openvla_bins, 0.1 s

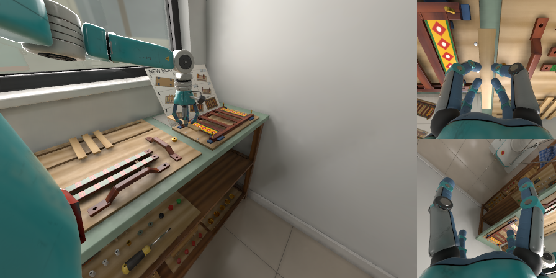R 291 -130 88, 0 85 53, -74 -35 57, 126, tips 0 -73 123, 72 0 123, 0 72 123, -72 0 123. L -90 -71 567, -1 85 52, 6 52 -85, 28, tips 0 20 122, 21 0 123, 0 -22 123, -22 0 123. Base. Head 42 32. Camera 331, 0 -85 -53

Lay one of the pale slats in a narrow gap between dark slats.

128 128 128 128 128 128 255 128 128 128 128 128 128 128 128 128 128 128 128 128 128 128 128 128 128 27 128 128 128 128 128 128 128 128 128 128 128 128 147 128 128 128 128
